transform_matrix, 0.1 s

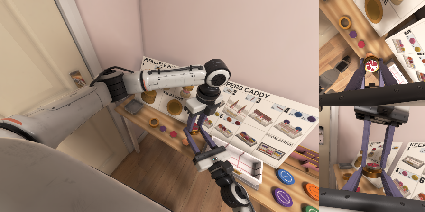R 472 9 128, 73 68 0, 68 -73 -1, 59. L 468 5 161, 0 0 -100, 77 -63 0, 47. Base. Camera 143 32 592, 63 28 -73, 40 -92 0
right matrix: 0.007 0.680 0.733 0.472 -0.001 -0.733 0.680 0.009 1.000 -0.005 -0.005 0.128; gripper: 0.059
left matrix: 0.633 0.774 0.001 0.468 0.774 -0.633 0.000 0.005 0.000 0.001 -1.000 0.161; gripper: 0.047
base: 0.000 0.000 0.000

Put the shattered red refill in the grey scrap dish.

right matrix: 0.007 0.681 0.732 0.472 -0.001 -0.732 0.681 0.009 1.000 -0.005 -0.004 0.128; gripper: 0.045
left matrix: 0.632 0.775 0.001 0.468 0.775 -0.632 -0.001 0.005 0.000 0.001 -1.000 0.161; gripper: 0.030
